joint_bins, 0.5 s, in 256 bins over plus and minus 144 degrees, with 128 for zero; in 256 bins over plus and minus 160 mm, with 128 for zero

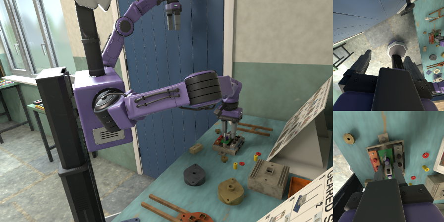R joints 112 38 59 92 -48 -86 37, 542 -189 62, 0 0 -100, 57 -82 0, 30. L joints 153 6 1 35 66 -162 68, 509 300 503, 0 0 -100, 0 -100 0, 94. Torso joints 671. Base. Camera 25 -925 543, 29 88 -37, 94 -34 -8

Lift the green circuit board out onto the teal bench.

130 128 128 128 130 126 128 0 128 128 128 128 128 128 128 255 128 128 128 128
